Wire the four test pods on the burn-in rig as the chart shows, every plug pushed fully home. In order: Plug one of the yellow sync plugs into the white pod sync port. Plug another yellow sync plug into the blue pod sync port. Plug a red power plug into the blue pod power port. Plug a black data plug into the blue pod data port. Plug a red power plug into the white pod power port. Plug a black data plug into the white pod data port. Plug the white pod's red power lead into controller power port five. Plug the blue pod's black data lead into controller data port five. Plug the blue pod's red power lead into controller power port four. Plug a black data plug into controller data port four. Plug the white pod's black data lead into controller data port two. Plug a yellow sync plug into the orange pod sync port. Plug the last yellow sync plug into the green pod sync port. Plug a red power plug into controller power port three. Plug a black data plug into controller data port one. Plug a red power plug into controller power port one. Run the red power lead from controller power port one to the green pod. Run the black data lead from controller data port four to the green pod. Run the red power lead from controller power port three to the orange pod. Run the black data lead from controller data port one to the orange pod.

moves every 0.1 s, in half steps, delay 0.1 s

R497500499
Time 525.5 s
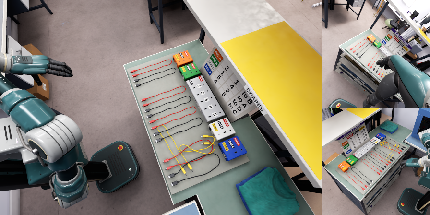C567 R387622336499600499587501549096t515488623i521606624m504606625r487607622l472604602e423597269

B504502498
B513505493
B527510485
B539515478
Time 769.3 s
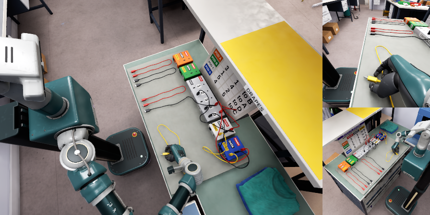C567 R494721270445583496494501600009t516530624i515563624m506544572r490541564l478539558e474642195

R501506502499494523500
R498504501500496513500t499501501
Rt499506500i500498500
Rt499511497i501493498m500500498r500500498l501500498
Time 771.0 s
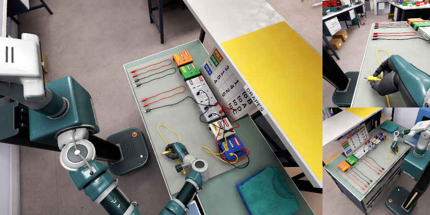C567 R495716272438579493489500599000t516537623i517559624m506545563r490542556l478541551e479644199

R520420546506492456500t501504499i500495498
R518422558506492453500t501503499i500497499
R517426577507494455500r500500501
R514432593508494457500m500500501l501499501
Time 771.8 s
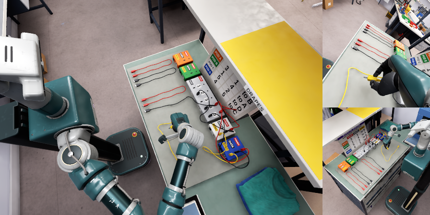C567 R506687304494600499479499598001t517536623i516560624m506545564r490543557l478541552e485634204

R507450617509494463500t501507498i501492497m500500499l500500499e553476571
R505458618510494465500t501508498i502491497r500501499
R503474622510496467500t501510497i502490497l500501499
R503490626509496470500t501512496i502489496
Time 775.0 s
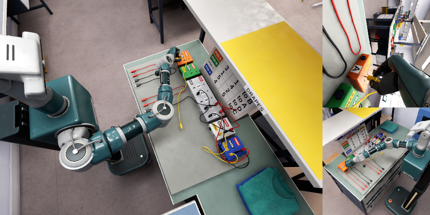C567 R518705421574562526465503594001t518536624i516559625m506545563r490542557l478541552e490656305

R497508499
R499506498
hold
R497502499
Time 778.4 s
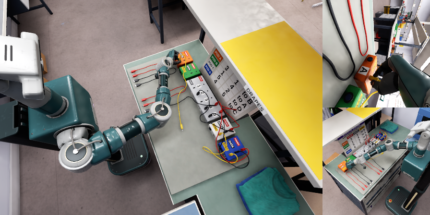C567 R518711421576559526465504594000t515538623i516558624m507545563r490543556l478542551e487660306

R496498500i499501500
Rt500498500i500501500
R497498499
Rt501499500
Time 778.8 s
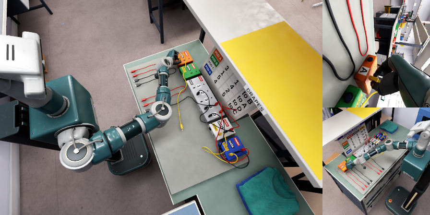C567 R518711421576560525466505594003t514535624i516561625m507545563r490543556l478542551e487660306

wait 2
R492494498i500501499
R485488494t500498500i500503499
R475478484501498502500
R470468471499494503500t500495500i500502501m500500502r500499502l500499501
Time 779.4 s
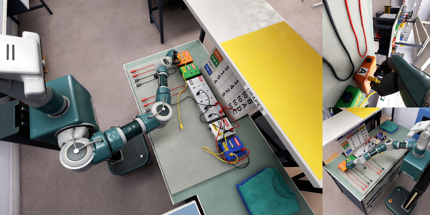C567 R516709420576560525465505594005t515533624i516563624m507545563r490543556l478542551e488660305

R470456450497490506500t500495500i499501501m500501504r500498506l501497503
R473446430493484513500i499501501m500500505r500499504l500499504e554450427
R478442410492478518500t500498501m500497505r500497504l500499503e560428410
R482444396488474520500i500501500m500498505r500498504l500501504
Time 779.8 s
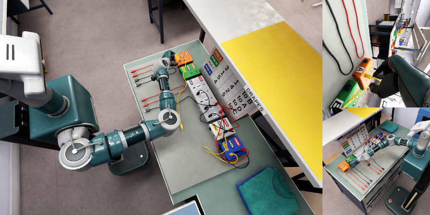C567 R510700409570565530457505590012t515528624i515565625m507545568r490542561l478540554e496655295

R487454389485470522500m500500505
R491466387481466524500l500500502
R499478386479464525500m500500502r500501501l500500501e519460401
R501488385478462526500m499500501r500501501e507506405
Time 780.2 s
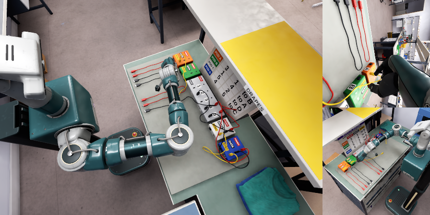C567 R508692387552578536438506578012t515528625i515566625m507544573r490540565l478540558e506638274

R502498383476460527500l501500501e501522418
R505500383475458525500m500500501r500500501e497516431
R508506386471456523500l500499501e496512450
R512510389470456521500l500499501e496508468
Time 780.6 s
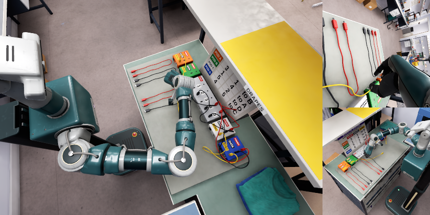C567 R508692362528590533418505556012t515528625i515566625m506543574r490540566l479540559e506639256

R516514391469458519500e499504485
R518518392467458515500e500496491
R518522399466460514500e500494500
R516526405467464511500e500500504
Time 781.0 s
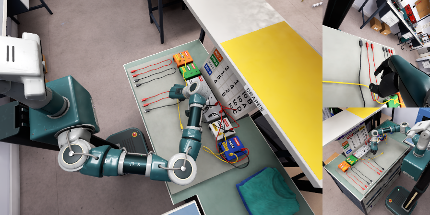C567 R511695339509598518404503528012t515528625i515566625m507543574r490540566l478539559e506639250

R512532414471466509500e499500503
R511540419473470505500e502498508
R511540428477472504500e501496506
R509538438479476503500e500500509
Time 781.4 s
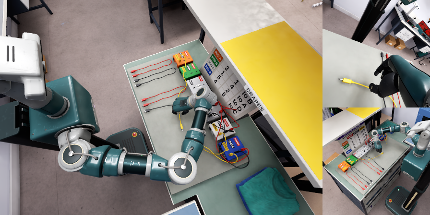C567 R514702320501600500400501505012t515528625i515566625m507543574r490540566l478539560e506639250

R506528453484482500500
R503520469488488500500
R499510482
hold
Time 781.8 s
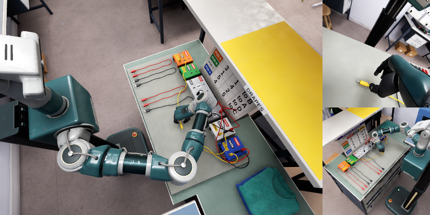C567 R515708311501600491400500493012t515528625i515566625m507543574r490540566l478539560e506639251

hold
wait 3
R497500504
hold
hold
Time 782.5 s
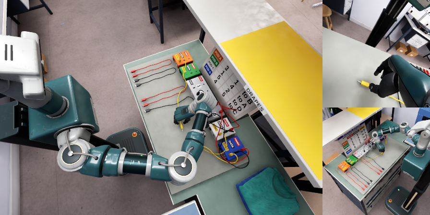C567 R515708311501600490400500493012t515528625i515566625m507543574r490540566l478539560e506639251

hold
R498506501
R499516498
R503532496
R504540495
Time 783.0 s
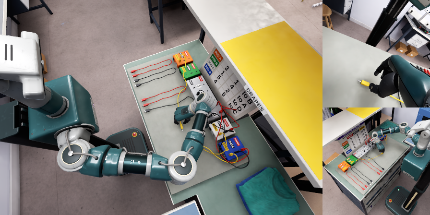C567 R516710310501600490400500493012t515528625i515566625m507543574r490540566l478539560e506640251

R504542495
R503536496
R499528498
R497522499
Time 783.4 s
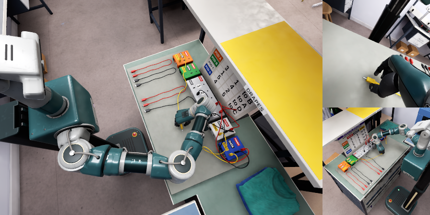C567 R517718309501600490400500493012t515528625i515566625m507543574r490540566l478539560e505645252

R498514501
R498508501
R498504501
Rt500503500i500498500
